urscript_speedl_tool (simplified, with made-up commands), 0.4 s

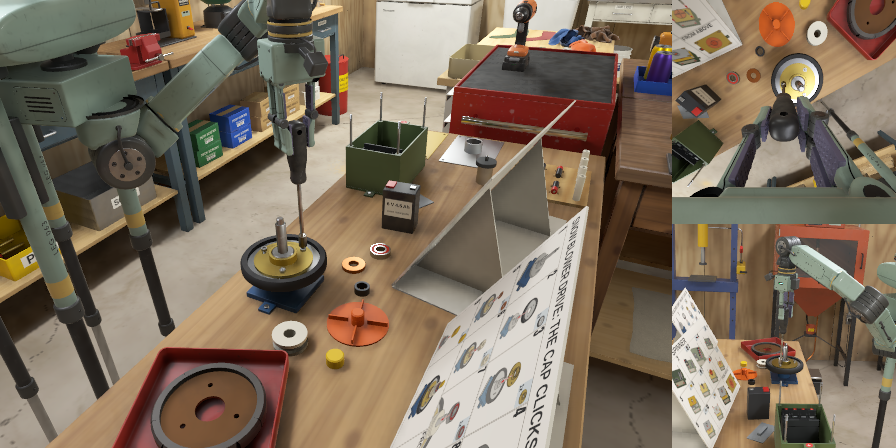R -68 286 725, -1 100 -1, -85 -1 -52, 31. Base. Camera 570, -1 53 85, 100 2 0

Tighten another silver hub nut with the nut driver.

speedl(in_tool([-0.001, 0.004, 0.001, 0.02, 0.00, -2.17]), a=5)
rq_move(208)
set_base([0.000, 0.000, 0.000])
